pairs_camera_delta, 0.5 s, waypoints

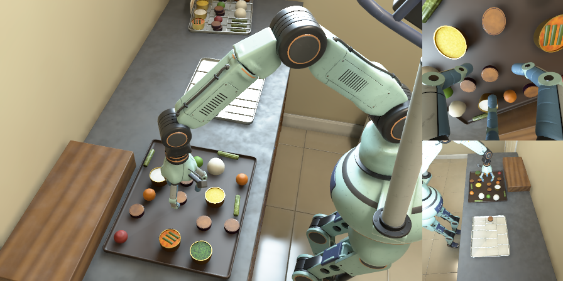R -82 142 1227, 2 68 74, -97 20 -16, 73, tips 0 -45 146, 39 22 146, -39 22 146. Base. Camera 1067, -1 -68 -73

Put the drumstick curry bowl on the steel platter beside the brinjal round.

position x=-26 y=+90 z=-70 rotation rx=+0.3 ry=+11.1 rz=+11.9 grip=+1 thumb thumb_x=+0 thumb_y=+0 thumb_z=+0 index index_x=+0 index_y=+0 index_z=+0 middle middle_x=+0 middle_y=+0 middle_z=+0 | base forward=+0 left=+0 turn_left=+0.0
